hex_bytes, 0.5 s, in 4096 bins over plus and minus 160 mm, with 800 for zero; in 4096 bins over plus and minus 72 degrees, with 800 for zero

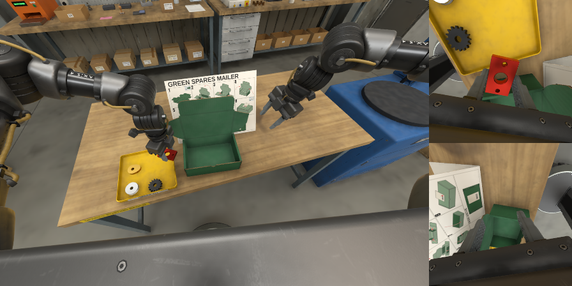R 212 430 415, -30 95 9, 44 22 -87, 60. L -193 532 319, 0 100 0, 26 0 97, 43. Base. Head -5 55. Camera 642, 0 82 57, 100 0 0

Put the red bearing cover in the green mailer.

80080080080080080074F4E995E7818017FC4A3B90800800800800800
